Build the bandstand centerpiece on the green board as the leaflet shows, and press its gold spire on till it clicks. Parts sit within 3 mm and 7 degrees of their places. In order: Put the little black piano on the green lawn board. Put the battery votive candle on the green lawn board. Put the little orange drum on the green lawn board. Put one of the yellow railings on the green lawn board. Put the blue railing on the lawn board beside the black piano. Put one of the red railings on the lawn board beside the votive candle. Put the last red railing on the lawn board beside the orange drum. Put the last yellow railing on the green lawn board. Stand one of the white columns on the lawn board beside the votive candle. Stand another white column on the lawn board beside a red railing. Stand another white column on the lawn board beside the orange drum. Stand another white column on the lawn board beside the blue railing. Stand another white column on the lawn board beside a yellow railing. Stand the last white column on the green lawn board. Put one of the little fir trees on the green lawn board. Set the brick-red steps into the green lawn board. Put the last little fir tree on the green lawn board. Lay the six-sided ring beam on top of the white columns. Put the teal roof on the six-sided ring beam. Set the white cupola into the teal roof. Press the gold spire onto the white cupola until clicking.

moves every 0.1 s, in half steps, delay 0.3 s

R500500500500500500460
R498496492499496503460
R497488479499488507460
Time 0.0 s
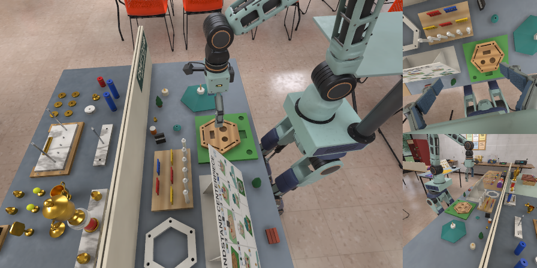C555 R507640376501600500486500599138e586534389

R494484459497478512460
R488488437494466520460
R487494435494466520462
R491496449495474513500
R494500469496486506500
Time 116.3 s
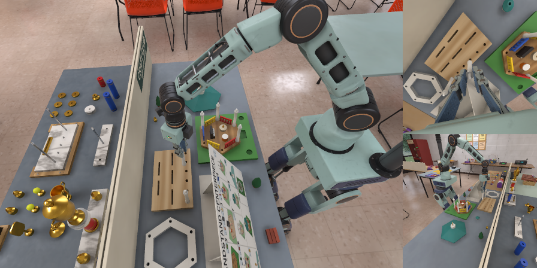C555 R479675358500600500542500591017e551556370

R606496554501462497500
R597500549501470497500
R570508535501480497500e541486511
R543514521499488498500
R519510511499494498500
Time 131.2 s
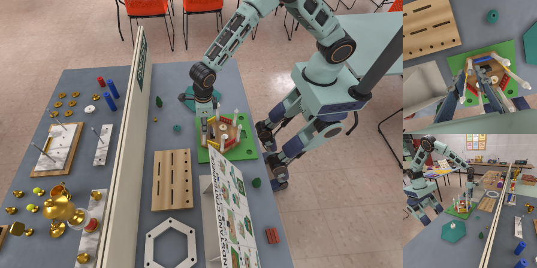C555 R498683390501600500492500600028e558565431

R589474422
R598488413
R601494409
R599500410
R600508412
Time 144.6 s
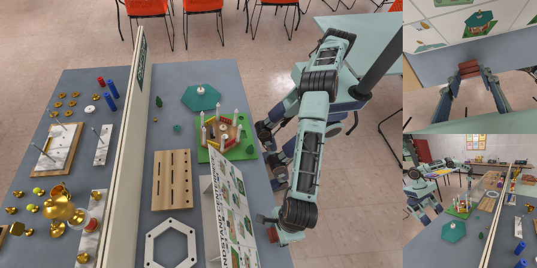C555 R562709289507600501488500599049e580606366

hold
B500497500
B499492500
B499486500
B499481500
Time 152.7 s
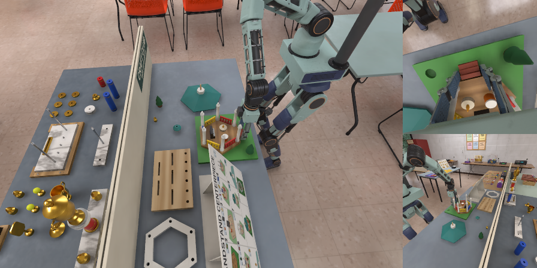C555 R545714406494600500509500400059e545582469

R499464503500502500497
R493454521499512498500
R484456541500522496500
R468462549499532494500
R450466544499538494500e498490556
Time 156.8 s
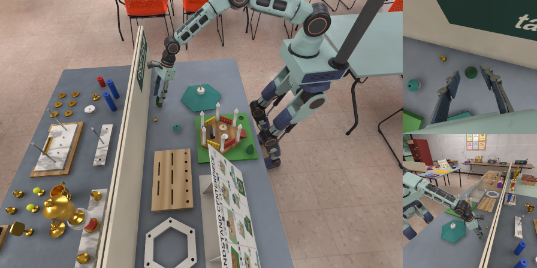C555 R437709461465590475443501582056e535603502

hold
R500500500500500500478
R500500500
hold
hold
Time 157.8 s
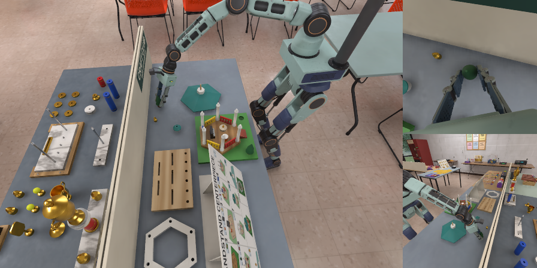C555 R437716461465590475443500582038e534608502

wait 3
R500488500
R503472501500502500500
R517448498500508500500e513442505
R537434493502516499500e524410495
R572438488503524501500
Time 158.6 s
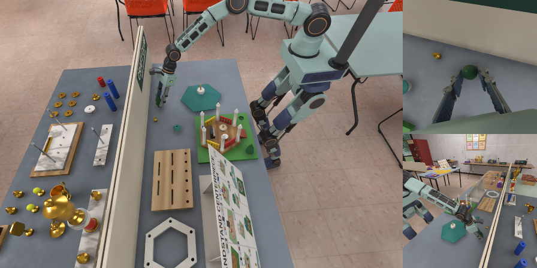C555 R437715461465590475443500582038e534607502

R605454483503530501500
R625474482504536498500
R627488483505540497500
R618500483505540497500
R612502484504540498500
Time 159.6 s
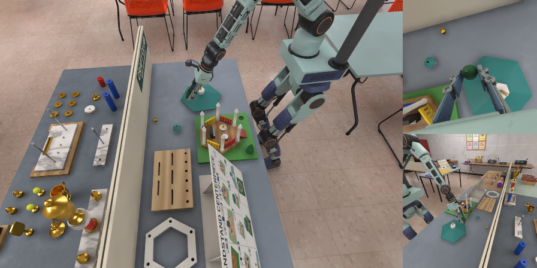C555 R484699455457590501494496600038e562562460

R627512468505544497500
R624514463505542497500
R620516454505540497500
R612520442504536498500e591526450
R599522434503530496500e575528462
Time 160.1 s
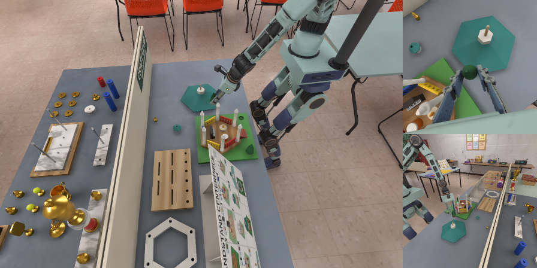C555 R516700449461590521534492594038e591564430

R578524440503524496500e554530470
R554526456501516497500
R531522476499508498500
R513512489499504498500
hold
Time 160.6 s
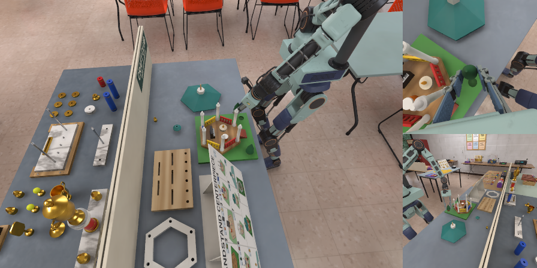C555 R543705434471589535561489578038e614571417

hold
hold
hold
R500508500
R500514500
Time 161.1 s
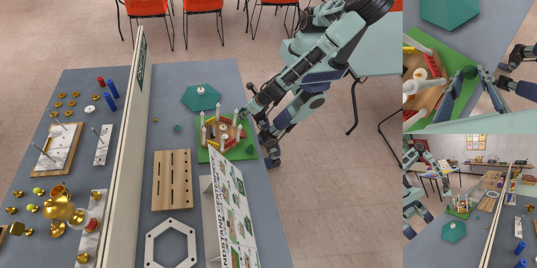C555 R547708431473589537565489575038e616574415

R499512498
R498506496
R499502498496500502500
R500502500495500504500
R504504503491500509500
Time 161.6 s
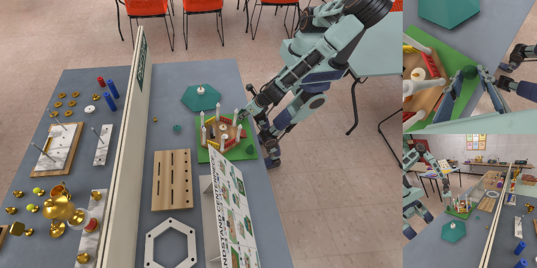C555 R547710431473589537565488575038e616575414

R504506505487500511500
R502504504490500507500
hold
hold
hold
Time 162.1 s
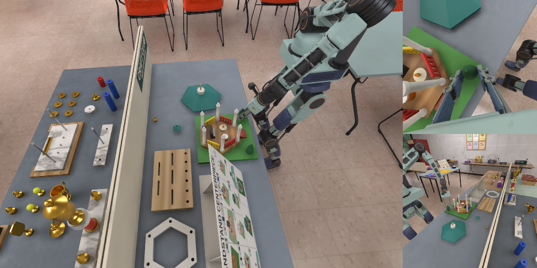C555 R548711432467590530565499576038e618574415

hold
R500504500
R500508500
R500510500
R500506500500500500510
hold
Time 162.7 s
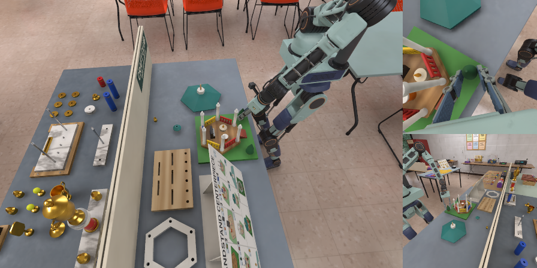C555 R548711432467590529565499576038e618574415

hold
hold
R500498500
R500486500
R500470500
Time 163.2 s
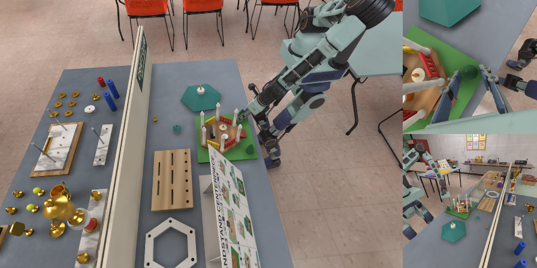C555 R547713432467590529565499576048e617575414

R502454499
R500444500
R501442502
R505442502
R529444501
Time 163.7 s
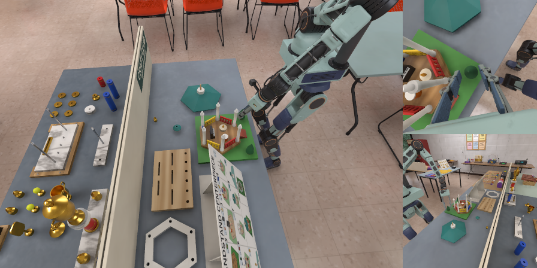C555 R548705431467590529565500576048e619570417

R554450505
R558464505
R546478504
R524492504
R509498500
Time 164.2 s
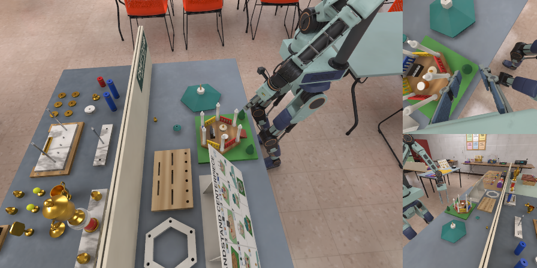C555 R555690432467590529565500576048e629559427

hold
hold
hold
B501502500
B502505500
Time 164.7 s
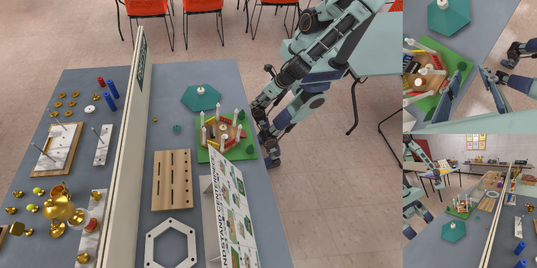C555 R560688432467590529565499576048e635556431

B502508500
B503512500
R500500500 B505515500
B506518500
B507521500
B508524500
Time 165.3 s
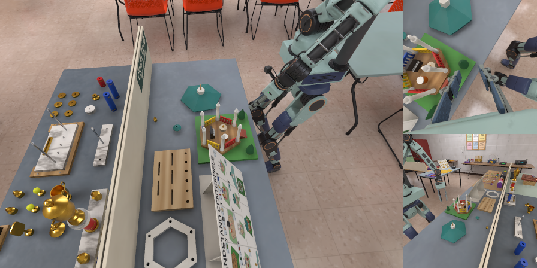C555 R560688429467590529565499576048e634556427

B508526500
B509528500
B510531500
B511533500
B511535500
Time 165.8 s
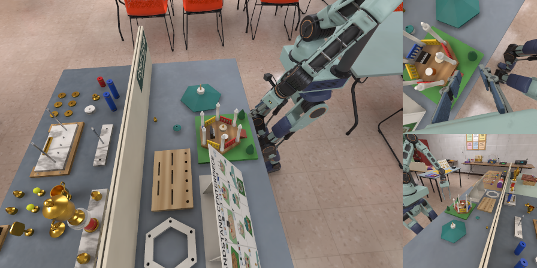C555 R557688417467590529565499576048e632556415

B511536500
B512537500
B513538499
B513538499
B512539500
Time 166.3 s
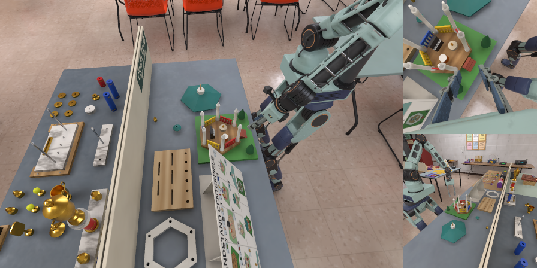C555 R554688398467590529565499576048e629556396

B512539500
B512539500
B512538500
B512537500
B512536500
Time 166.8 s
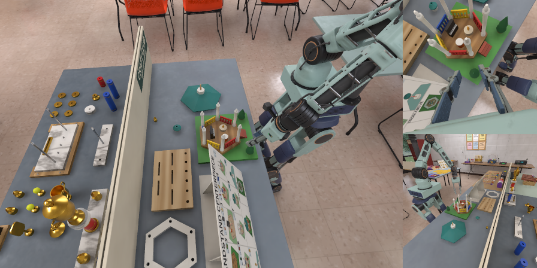C555 R550688376467590529565499576048e624556374

B511534500
B510533500
B510531500
B509529500
B509526500
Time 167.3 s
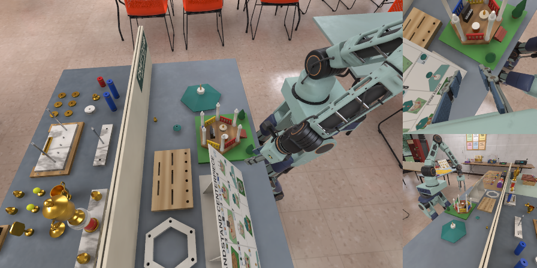C555 R546688355467590529565499576048e621556354

B508523500
B507520500
B505518500
B504515500
B504512500
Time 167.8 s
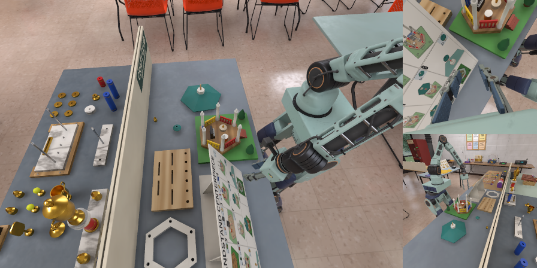C555 R543688339467590529565499576048e618556338

B503508500
B502505500
hold
hold
hold
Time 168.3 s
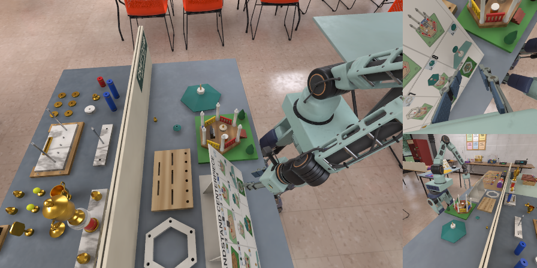C555 R541688332467590529565499576048e616556330

hold
Re478488510
Re462478518
Re457478521
Re457480521
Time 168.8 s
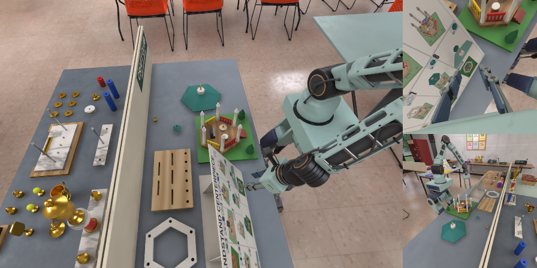C555 R541688331467590529565499576048e616556330

Re457482521
Re457484521
R498496501500500500497e458484523
R498480501e474478533
R500458500499500498500
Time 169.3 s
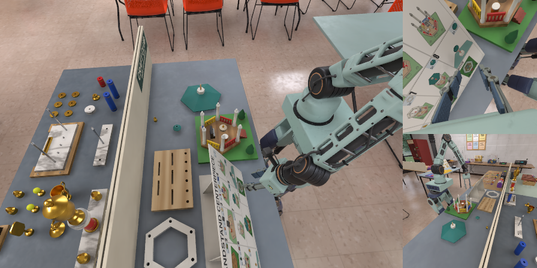C555 R542688331467590529565499576048e605551335

R502426499496498497500
R499398498496496495500e486442613
R494380496495496494500e477446628
R481374493497496493500e488462614
R463376482496494491500e499480580
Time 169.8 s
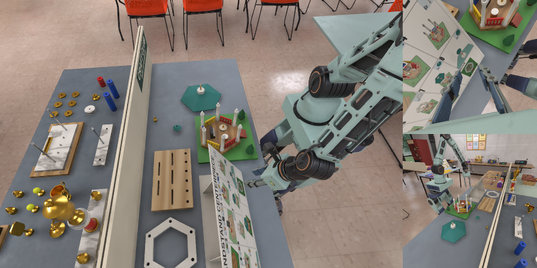C555 R542682331467590529565499576045e600543347

R444388471496494491500
R419414461496494491500
R400440453496494491500
R388470447495492489500
R382492444493492490500
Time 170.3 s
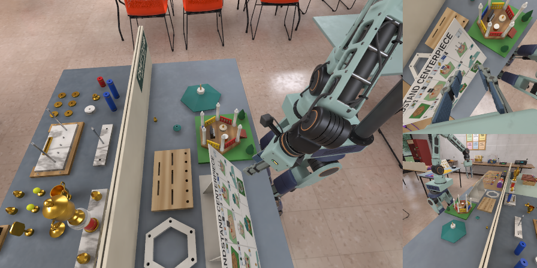C555 R534647327473594521560500580045e597534373

R379512443491492491500
R382530444492492493500
R388548447494492492500
R396564450493492490500
R410586457491492491500
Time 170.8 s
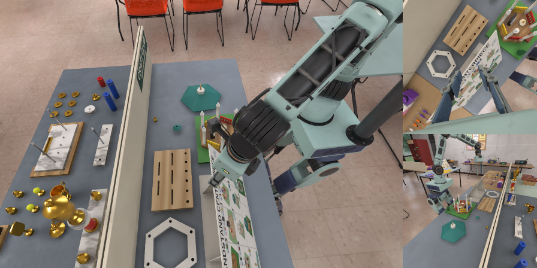C555 R505639313482597514555498583045e582542355

R423604464492492493500
R444618471492492493500
R463628478492494493500
R479632488493494495500
R490634494495494494500
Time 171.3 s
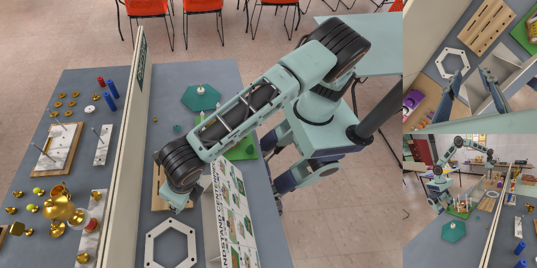C555 R479658301491599508549497587045e557563341

R498630496495494494500
R501620497495496494500
R503592501
R501564502497498499500
R500530500
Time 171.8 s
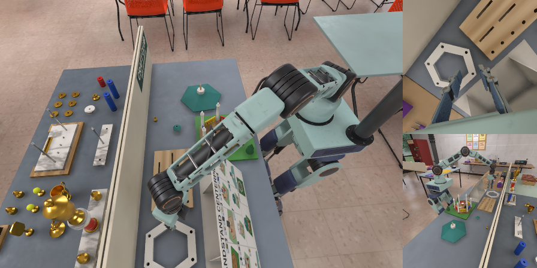C555 R473693298499600503544498590045e542584336

R500510500
hold
hold
R501522497
R502542495499500498500
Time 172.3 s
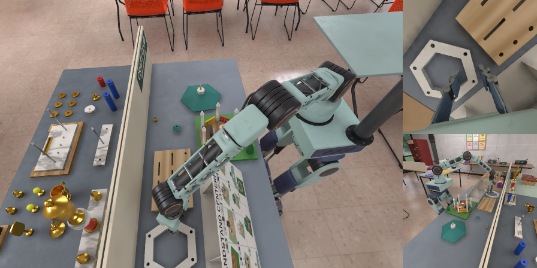C555 R473708298500600501543499590045e538592336

R505552496
R502546499
R500530500
hold
hold
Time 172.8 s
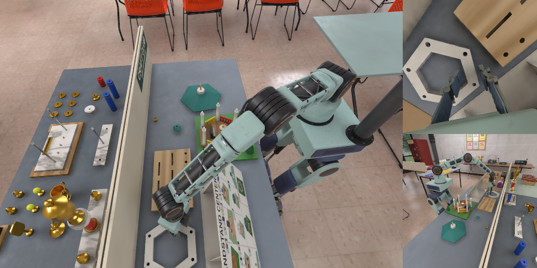C555 R474715298501600501543499590045e537597335

R500498500500498500473
hold
R500500500500500500500
hold
hold
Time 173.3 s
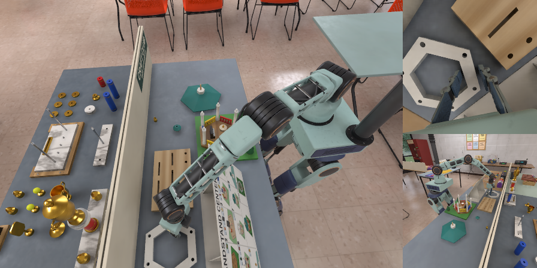C555 R474719298501600501542499591045e536600335

hold
hold
hold
R500488500
R500472500
R500442504
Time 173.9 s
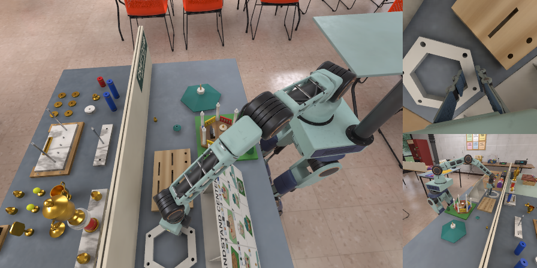C555 R474719298501600501542499591028e536600335

R501414511
R497390526
R498384547
R498394574
R499412594
